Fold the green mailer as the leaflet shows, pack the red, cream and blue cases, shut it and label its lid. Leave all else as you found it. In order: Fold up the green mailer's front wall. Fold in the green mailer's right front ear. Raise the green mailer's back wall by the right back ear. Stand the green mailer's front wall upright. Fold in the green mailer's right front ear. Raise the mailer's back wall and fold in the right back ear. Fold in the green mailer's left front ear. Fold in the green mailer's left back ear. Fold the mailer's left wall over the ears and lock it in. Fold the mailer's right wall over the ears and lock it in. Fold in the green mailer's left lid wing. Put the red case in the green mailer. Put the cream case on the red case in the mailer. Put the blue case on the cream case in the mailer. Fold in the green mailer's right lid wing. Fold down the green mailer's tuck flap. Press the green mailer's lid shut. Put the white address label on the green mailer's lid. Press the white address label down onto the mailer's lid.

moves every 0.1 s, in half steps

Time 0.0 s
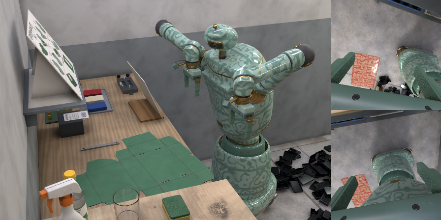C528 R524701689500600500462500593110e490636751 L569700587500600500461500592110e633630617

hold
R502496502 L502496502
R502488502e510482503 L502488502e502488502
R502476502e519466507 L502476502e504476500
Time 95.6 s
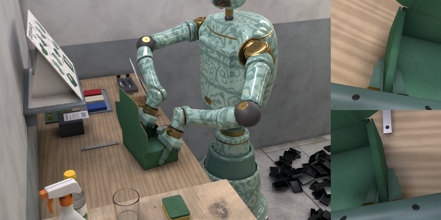C528 R459729621457587477454501589009e469640690 L486728570455587477454500589009e566657541

hold
hold
hold
hold
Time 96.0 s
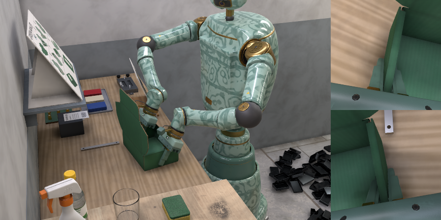C528 R459729620457587477454500589009e470640690 L486728570455587477454500589009e566657541

hold
hold
R500500500500500500500 L500500500500500500500
hold
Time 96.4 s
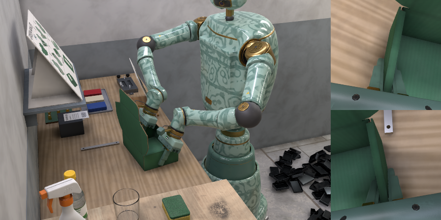C528 R459729620457587478454500589009e470640690 L486728570456587478454499589009e566657541

hold
hold
L502498500500500500515
hold
hold
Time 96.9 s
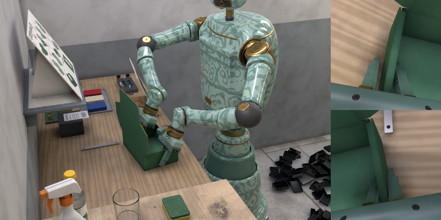C528 R459729620457587478454500589009e470640690 L486728569456587478454499589024e566657541

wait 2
L500498500
L502494500498500500506
L508472503500498498500
L517448509503498494504
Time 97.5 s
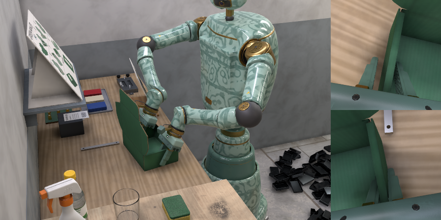C528 R459729620457587478454500589009e470640690 L487725570456587477454500589030e566656541

L521424512505500490500
L525410514507502485500
L527412506507510485500
L525426490507524487500
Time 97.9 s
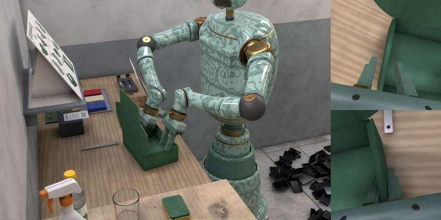C528 R459729620457587477454500589009e470640690 L492708572463591482457500590034e568647537

L520452472505540490500
L513478459503550494500
L508492453504552496500
L508496451504554496503
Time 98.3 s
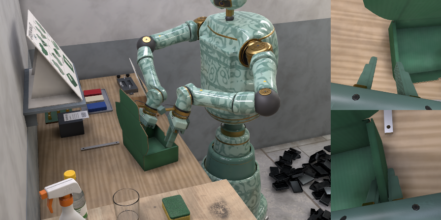C528 R459729620457587478454500589009e470640690 L495702565465593495484499599034e579641534

L508496451504556498500
L508496451504554498500
L500494454502554498500
L492494454502556498500
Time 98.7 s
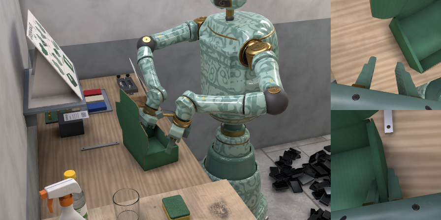C528 R459729620457587478454500589009e470640690 L496701553469594514529495596037e584640533

L478492456502556500500
R500498500 L464492457500554502500e450502506
L446490458498554506500
L431486462498554506500
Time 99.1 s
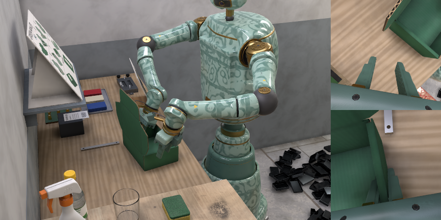C528 R459729620457587478454500589009e470640690 L489699543476593527565495576037e573641535

L423486468497554506500
L420490478497552508500
L434494507498538506500
L455502540498518502500
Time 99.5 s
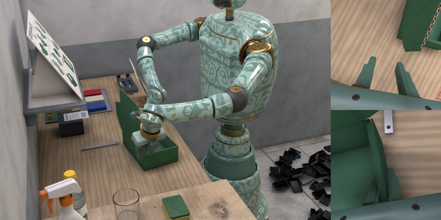C528 R459729620457587478454500589009e470640690 L472697539482592534588499548037e551642543

L482504552498506504500
L508502550504502506506
L526496544515500507500
L532492546523500512506
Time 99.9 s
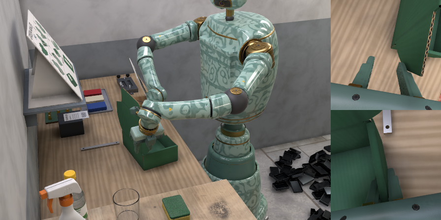C528 R459729620457587478454500589009e469640690 L473697549480590538589500546043e554644542

L526486550531498515500
L516482553536498517504e545514486
L506478554536500517500
L502478550533500515500
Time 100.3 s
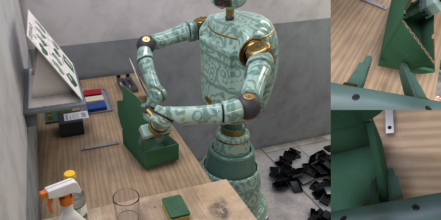C528 R459728620457587475453502588009e469640691 L476694560470576558589500546052e564648539

L496478547529500516500
L487480543527500514500
L479484542525500512500
L471488538519500508488
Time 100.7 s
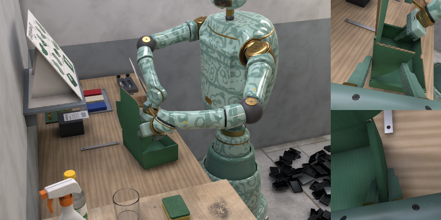C528 R459729620457587477454501589009e469640691 L473690569463559571589500546052e566653540

L472488526512500505500
L479492512504500502484
L484492503
L484492501500500500490
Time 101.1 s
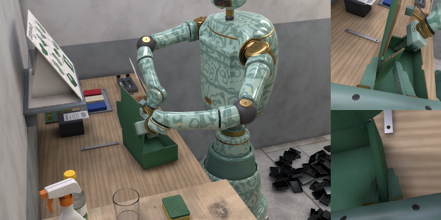C528 R459729620457587477454501589009e469640691 L469688573462555574589500546028e561654542

L488494503500500502490
L496498502500500500497
hold
L500498500500500500492
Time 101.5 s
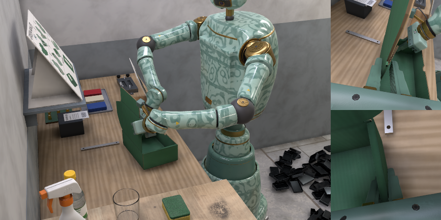C528 R459729620457587477454501589009e469640691 L467687573462555575589500546016e559654542

L500500500500498502492
L500504502
L502504502500500500500
hold
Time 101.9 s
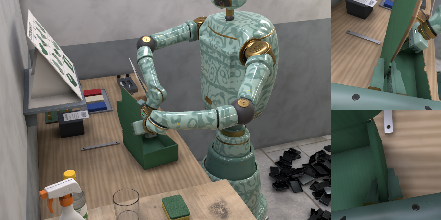C528 R459729620457587477454501589009e469640691 L467688573461554575589501546008e560654542

L500502502
hold
R500498500500500502515
hold
hold
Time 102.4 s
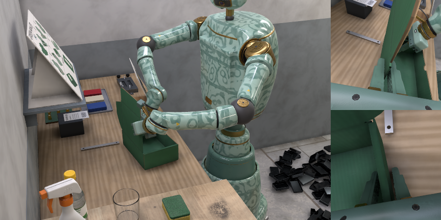C528 R459729620457587477454501589024e469640691 L467688573461554575589501546008e559654543

hold
hold
R500496504
R500492506500502502506
R507470507502502498500
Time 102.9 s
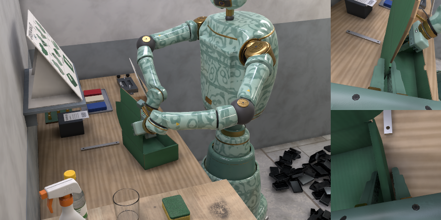C528 R459728620456587477454500589030e469639691 L467688573461554575589500546008e560654542

R515442511505500492504
R519416512509500483500
R525402512512500479500
R518396519512500477500
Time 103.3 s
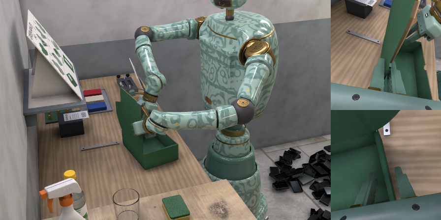C528 R462712623465592483455500589034e467627694 L467688573461554574589500546008e560654542

R504394530512502475513
R478404546512504477500
R453422560510504479524
R429448570505504486500
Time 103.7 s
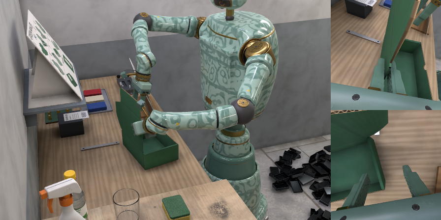C528 R458692632480598491456500590071e465615705 L467688573461554574589500546008e560654542

R414474575503502492510
R408494580
R408502580
R410506582500502502500e497516562
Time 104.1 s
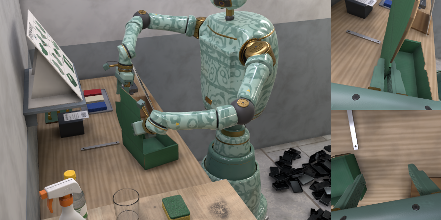C528 R439689648484598492457500590081e463617721 L467688573461554574589500546008e560654542

R417510587e501512562
R425512594498504504500
R434512602498506506500
R443514607499506508500
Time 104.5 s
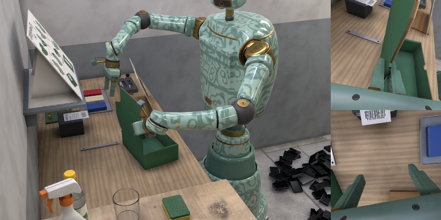C528 R422692668482598492460500591081e464620735 L467688573461554575589500546008e560654542

R451516610499506508500
R453516610499506508500
R451514610497506508500
R451516610497506508500
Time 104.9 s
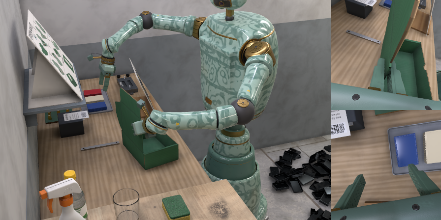C528 R411696692476597491463500593081e468625752 L467688573461554574589500546008e560654542

R453516610499506508500e524514552
R453516610499506508500e524508544
R455516606497506508500
R458524602497506508500
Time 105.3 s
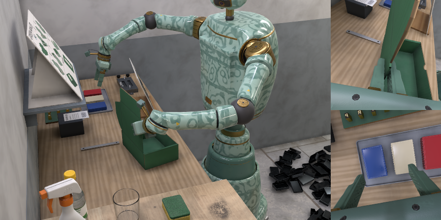C528 R401699716470595490467500595081e474628762 L467688573461554574589500546008e560654542

R462530597499506508500
R469536589499506508500
R474544578499506508500
R478548572497506508500
